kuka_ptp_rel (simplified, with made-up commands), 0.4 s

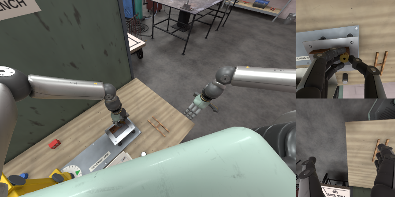R joints 100 84 -125 126 -64 -22 8, 375 -422 215, 15 -8 -99, -48 87 -14, 126, tips 0 -86 138, 23 85 140, 0 85 140, -23 84 140. L joints 90 14 -125 99 -55 -5 -80, 449 67 139, -1 0 -100, 30 -95 0, 18, tips 0 16 144, 23 -9 144, 0 -20 147, -23 -9 144. Torso joints 932. Base. Camera 124 -23 835, 54 -16 -83, -28 -96 0

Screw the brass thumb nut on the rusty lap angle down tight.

R: PTP_REL {A1 0.21, A2 0.07, A3 0.09, A4 0.09, A5 -0.30, A6 0.15, A7 0.09}
L: PTP_REL {A1 0.40, A2 -0.19, A3 -0.25, A4 0.50, A5 -0.03, A6 -0.26, A7 -48.34}
L: GRIP(3.3)
SET_torso({t1 -1.5})
